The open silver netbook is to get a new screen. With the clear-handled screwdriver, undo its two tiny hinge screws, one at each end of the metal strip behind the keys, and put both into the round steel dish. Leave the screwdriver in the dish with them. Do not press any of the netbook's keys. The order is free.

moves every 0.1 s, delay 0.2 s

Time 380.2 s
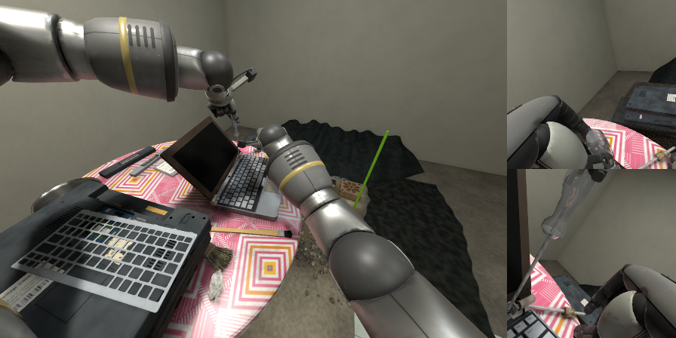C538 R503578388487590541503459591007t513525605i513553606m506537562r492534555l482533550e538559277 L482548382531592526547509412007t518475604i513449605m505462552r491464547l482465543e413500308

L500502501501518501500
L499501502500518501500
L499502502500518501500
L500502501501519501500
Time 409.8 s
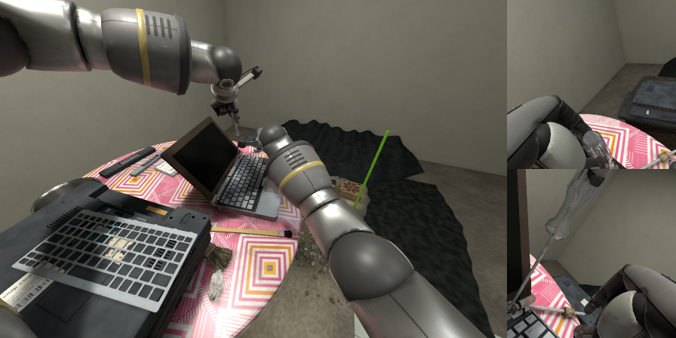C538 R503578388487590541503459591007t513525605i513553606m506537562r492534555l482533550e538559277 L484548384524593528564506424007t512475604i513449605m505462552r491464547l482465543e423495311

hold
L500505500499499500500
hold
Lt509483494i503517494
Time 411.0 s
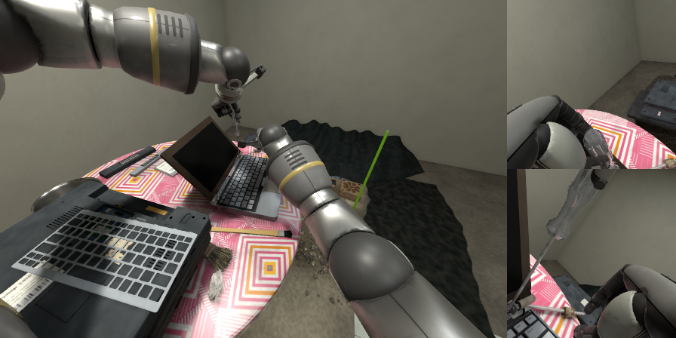C538 R503578388487590541503459591007t513525605i513553606m506537562r492534555l482533550e538559277 L484549384522593529569506428007t514474604i514448606m505462552r491464547l482465543e425495311

L501505500499483500500
L501505499499481500500
L500505499499480500500
L501505500499480500500
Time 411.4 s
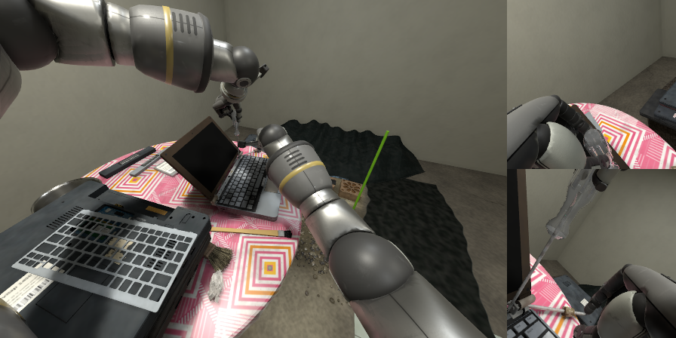C538 R503578388487590541503459591007t513525605i513553606m506537562r492534555l482533550e538559277 L483549383516593533583505445007t514474604i515448606m505462552r491464547l482465543e432494313

L501505500499481499500
L501505500499481499500
L500505500499485500500
hold
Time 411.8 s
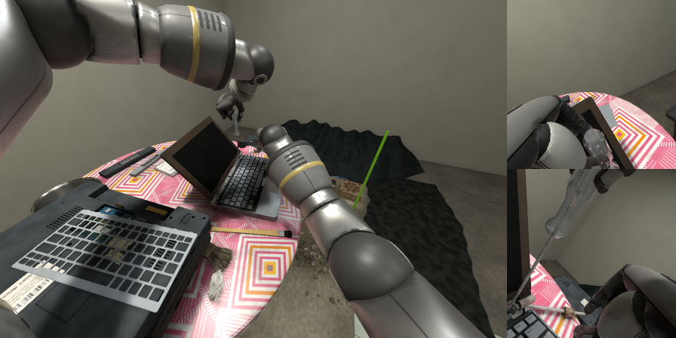C538 R503578388487590541503459591007t513525605i513553606m506537562r492534555l482533550e538559277 L483549383507593535596504471007t514474604i515448606m505462552r491464547l482465543e440495315

L500505501t507484495i502519493
hold
hold
L500504500i500520492
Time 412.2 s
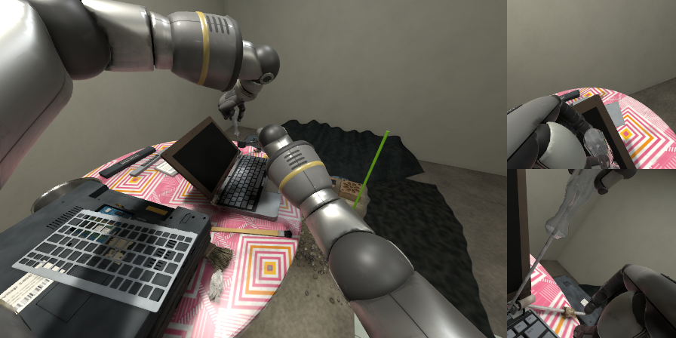C538 R503578388487590541503459591007t513525605i513553606m506537562r492534555l482533550e538559277 L484549383505593536597504476007t514474604i517448606m505462552r491464547l482465543e441497316

L500503500
L500502500
L499501501i497521491
hold
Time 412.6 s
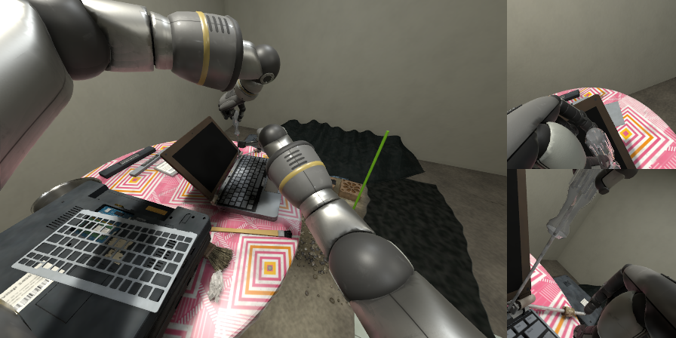C538 R503578388487590541503459591007t513525605i513553606m506537562r492534555l482533550e538559277 L484549383505593535597504476006t514474604i520448606m505462552r491464547l482465543e441497316

L499501500
L500500500500504500500t503482494i499518492
L500500500500512500500
L499500500500517500500t499481494i501514494
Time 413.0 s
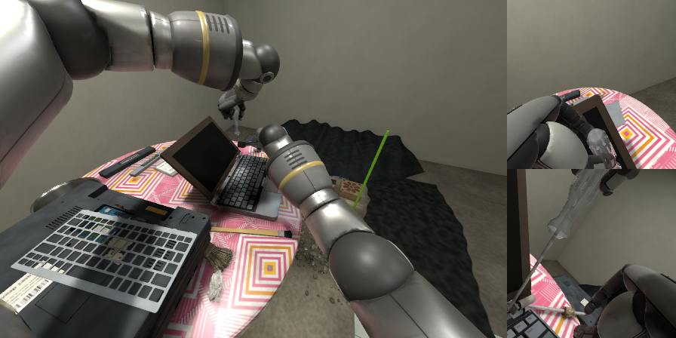C538 R503578388487590541503459591007t513525605i513553606m506537562r492534555l482533550e538559277 L483548383506593535596504474008t520477605i515451605m505462552r491464547l482465543e440497316

L499500501501518500500
L500501501501518500500
L500501500500517500500t497481494
L499501501500517501500
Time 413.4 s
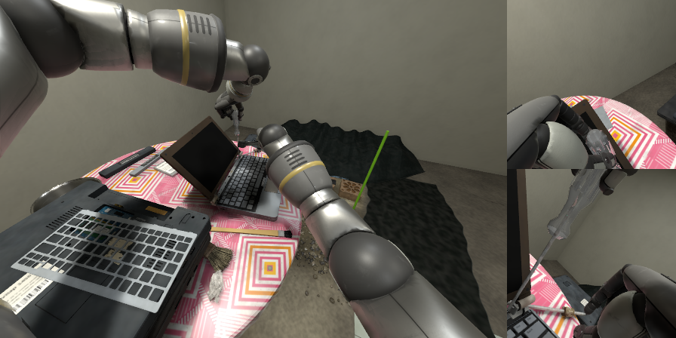C538 R503578388487590541503459591007t513525605i513553606m506537562r492534555l482533550e538559277 L483549383514593533586505449007t520476604i513451605m505462552r491464547l482465543e432496314

L499502501500518501500
L500502501500518500500
L499502501500518500500
L499501501500518500500t497482494i503516494
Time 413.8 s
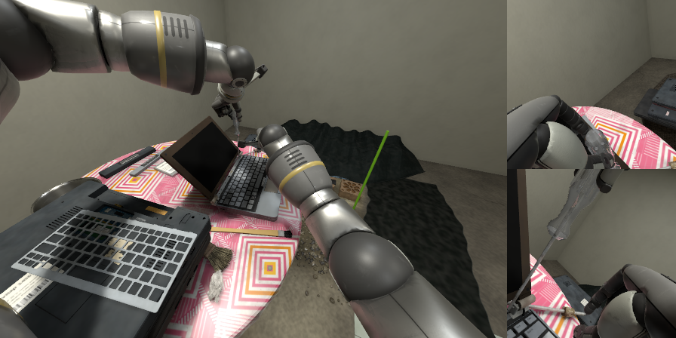C538 R503578388487590541503459591007t513525605i513553606m506537562r492534555l482533550e538559277 L483549383522593528569506428007t519476604i513450605m505462552r491464547l482465543e424497312

L499501501500517500500
L500501501500512500500
L500501500500506500500
hold
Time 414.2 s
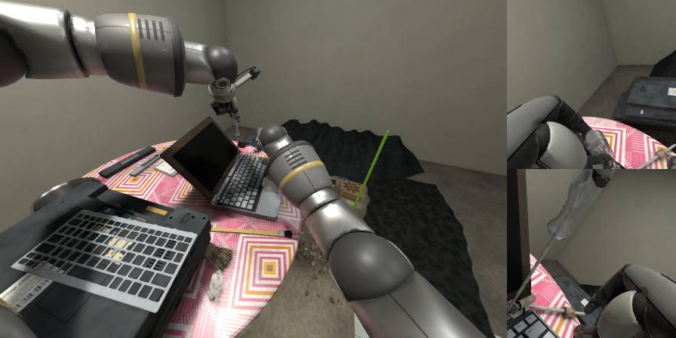C538 R503578388487590541503459591007t513525605i513553606m506537562r492534555l482533550e538559277 L483548384527593523550507414007t516476604i514449605m505462552r491464547l482465543e417499309

hold
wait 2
L500502500
L500502500501505500500t498483494i502517493
L500502501501513500500
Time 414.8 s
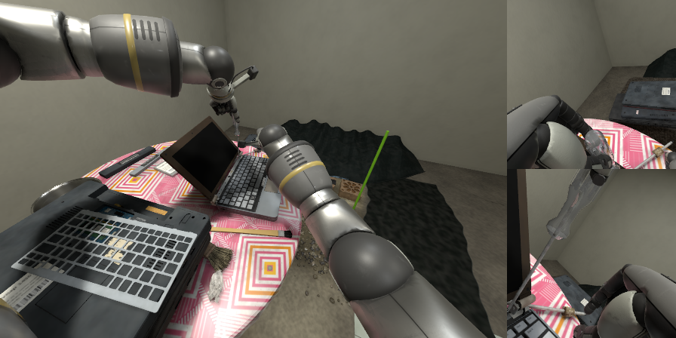C538 R503578388487590541503459591007t513525605i513553606m506537562r492534555l482533550e538559277 L483548383528593523549507413007t516475604i514449605m505462552r491464547l482465543e416499309

L499502501500517500500
L500502501500519501500
L500502501500520501500
L500502502500520501500
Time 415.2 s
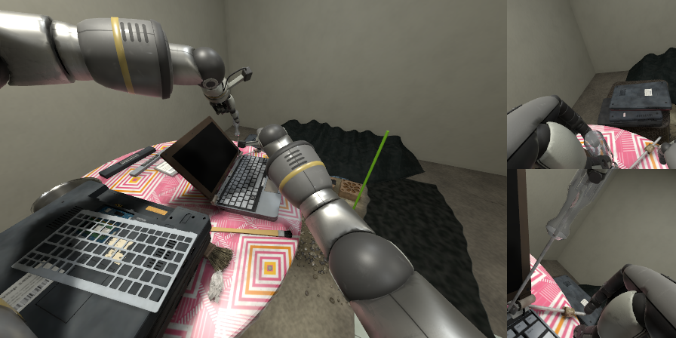C538 R503578388487590541503459591007t513525605i513553606m506537562r492534555l482533550e538559277 L484548384532593517527508404007t515476604i513450605m505462552r491464547l482465543e411501307

L499501502500519501500
L500502501500519500500
L500502501500520500500
L500501501501520501500
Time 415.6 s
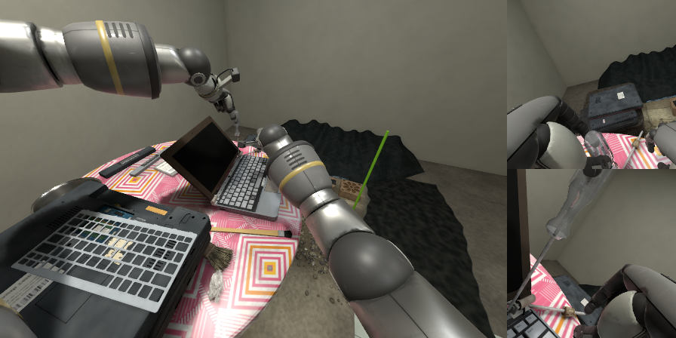C538 R503578388487590541503459591007t513525605i513553606m506537562r492534555l482533550e538559277 L484548384535594507498508400008t515476604i513450605m505462552r491464547l482465543e407503306

L500501502501519501500
L499501502500519500500t498482494
L500501501500520500500
L500500501500520501500
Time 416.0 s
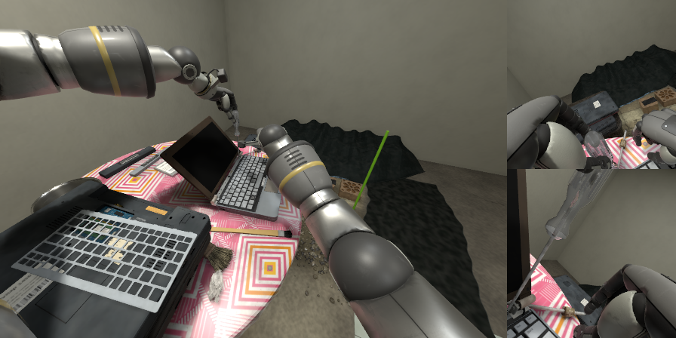C538 R503578388487590541503459591007t513525605i513553606m506537562r492534555l482533550e538559277 L484548384534594497469509405008t514476604i513450605m505462552r491464547l482465543e406506306

L501501501500519501500
L501501501501519500500
L501500501501520500500
L501500501500520501500
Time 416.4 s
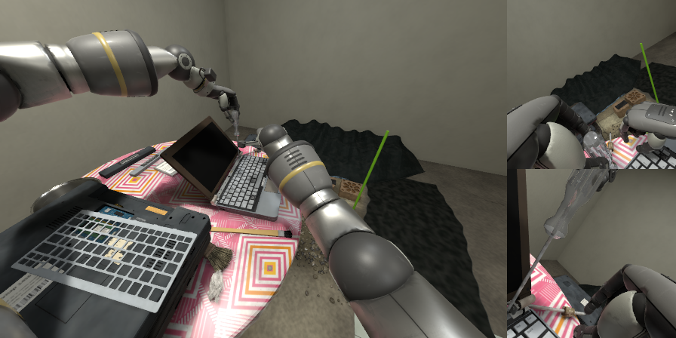C538 R503578388487590541503459591007t513525605i513553606m506537562r492534555l482533550e538559277 L484548384531594488443509419007t512476604i513449605m505462552r491464547l482465543e408511309

L501501501500519501500
L501501501501519501500
L501501501501519501500
L501501501500519500500
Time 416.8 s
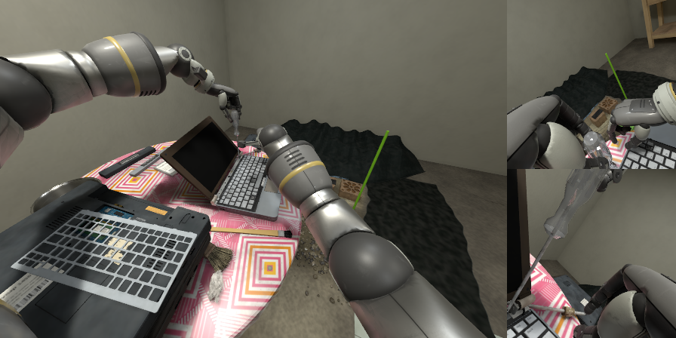C538 R503578388487590541503459591007t513525605i513553606m506537562r492534555l482533550e538559277 L484548384525595480421508439007t512476604i513449605m505462552r491464547l482465543e415514313

L501501501500519500500
L501501501501519501500
L501501500501519501500
L501501500500519501500t502482494
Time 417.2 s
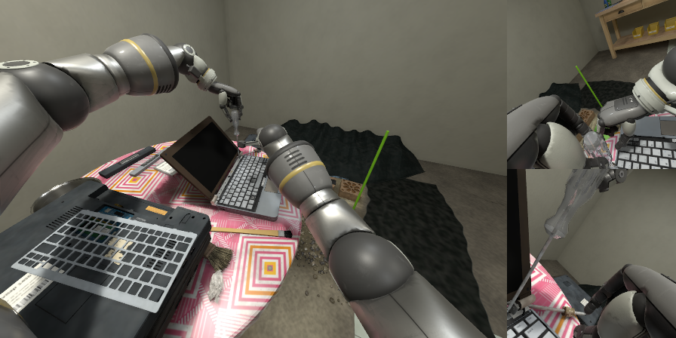C538 R503578388487590541503459591007t513525605i513553606m506537562r492534555l482533550e538559277 L484548384518595474407508465007t512476604i513449605m505462552r491464547l482465543e426516317

L501501500500514501500
hold
L499501500500501500500
hold
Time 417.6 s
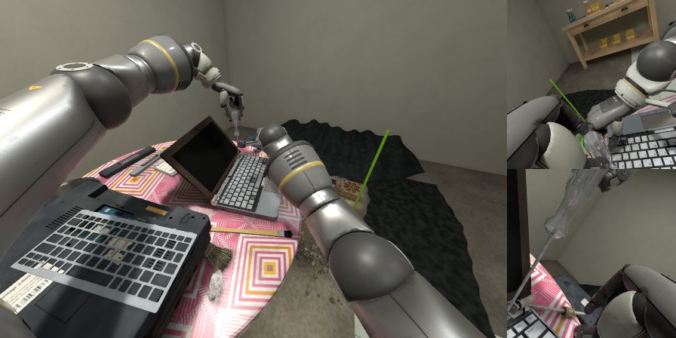C538 R503578388487590541503459591007t513525605i513553606m506537562r492534555l482533550e538559277 L484548384512595472402508484007t513476604i513449605m505462552r491464547l482465543e438517320

hold
hold
L501502500501500500500
L501503501501495500500
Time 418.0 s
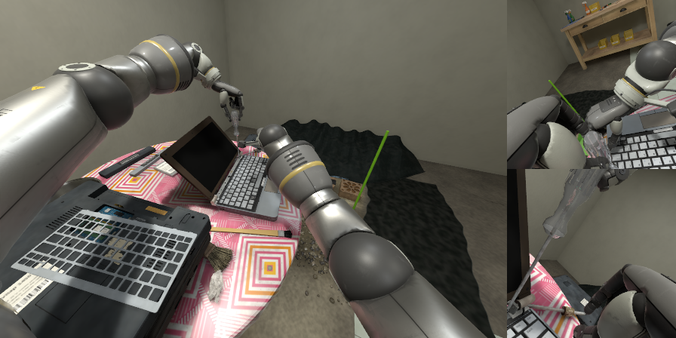C538 R504578388487590541503459591007t513525605i513553606m506537562r492534555l482533550e538559277 L484548384512595472402508484007t513476604i513449605m505462552r491464547l482465543e438517320

L499503501500487500500
L498503500500482500500
L498503500500481499500
L499504500499481499500
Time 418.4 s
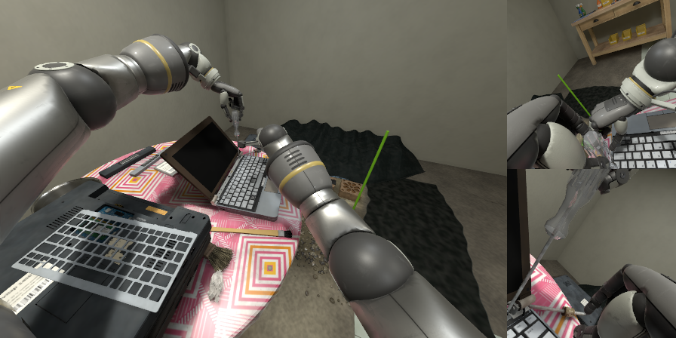C538 R503578388487590541503459591007t513525605i513553606m506537562r492534555l482533550e538559277 L484548384516595475405508469007t513476604i513449605m505462552r491464547l482465543e428516318

L499504500499481499500
L499504500500480499500
L498503500500480499500
L499504500499481499500
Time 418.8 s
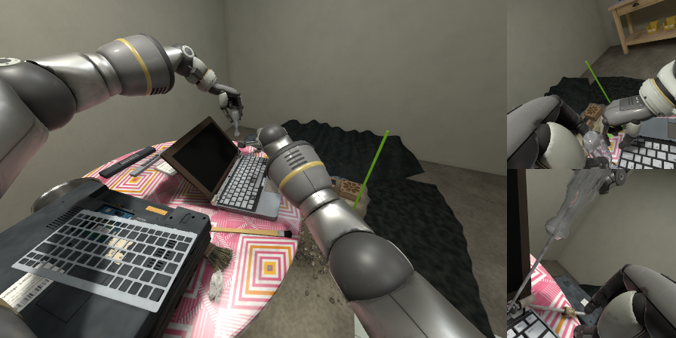C538 R503578388487590541503459591007t513525605i513553606m506537562r492534555l482533550e538559277 L484548384524595480418509443007t512475604i513449605m505462552r491464547l482465543e416514313

L499504500499481499500
L499504499500480499500
L499504499500480499500t505482494
L499504500499481499500
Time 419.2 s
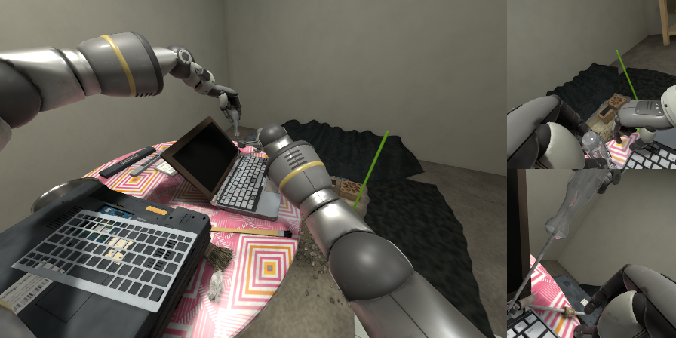C538 R503578388487590541503459591007t513525605i513553606m506537562r492534555l482533550e538559277 L484548384530594488438510422007t510475604i513449605m505462552r491464547l482465543e409511309

L499504500499481499500
L499504499499480499500
L499504499499480500500
L500505500500480500500t507482494i503517494
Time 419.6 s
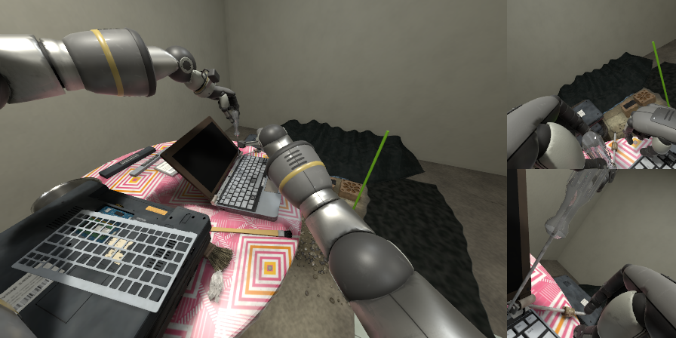C538 R503578388487590541503459591007t513525605i513553606m506537562r492534555l482533550e538559277 L484548384534594496463510407007t510475604i513449605m505462552r491464547l482465543e407506306

L500505500500480499500
L500504499499481499500
L500504499499480499500
L500505499499480499500t508483495i502518493
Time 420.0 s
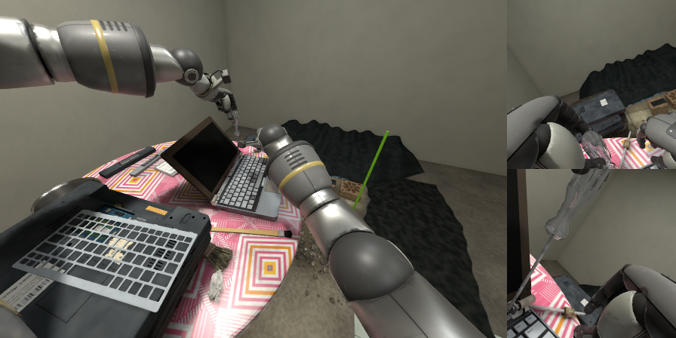C538 R503578388487590541503459591007t513525605i513553606m506537562r492534555l482533550e538559277 L484548384535594506491509401007t510474603i514448606m505462552r491464547l482465543e408500305

L499505500499480500500
L499505500499480500500t509483495
L500505499499480500500
L500505499500480500500
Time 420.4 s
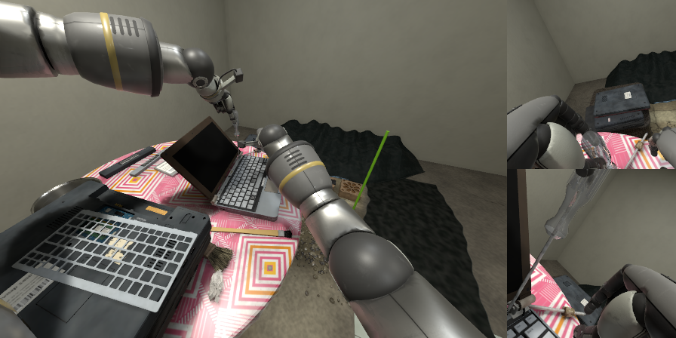C538 R503578388487590541503459591007t513525605i513553606m506537562r492534555l482533550e538559277 L484548384533593515520508402007t509475604i513448606m505462552r491464547l482465543e412496306

L500505500500480499500t510483494
L500505500499480499500
L500506500499480500500
L501506499499480500500
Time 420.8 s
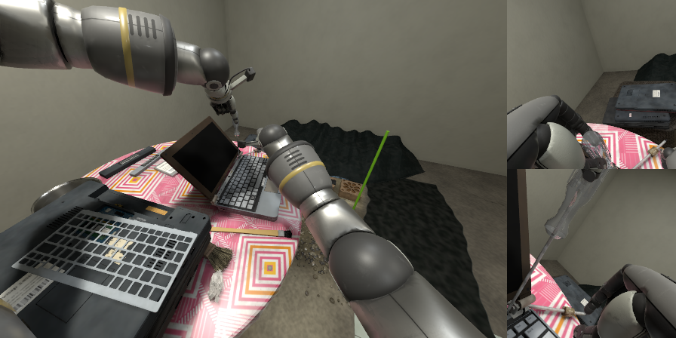C538 R503578388487590541503459591007t513525605i513553606m506537562r492534555l482533550e538559277 L484549384529593524547508412007t511475604i513448606m505462552r491464547l482465543e418494308

L500505499499480499500
L500505500499480499500
L500505500499480500500
L501505499499480500500
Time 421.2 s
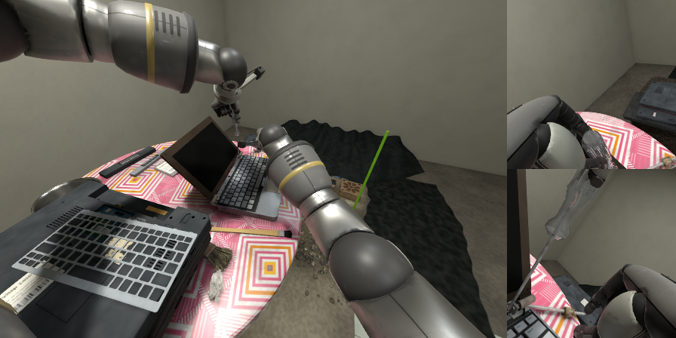C538 R503578388487590541503459591007t513525605i513553606m506537562r492534555l482533550e538559277 L484549383522593531571507430007t511475603i513448606m505462552r491464547l482465543e427491310

L501505500499480499500
L501505500499480499500
L501505500499480499500t510483495
L502505500499480499500
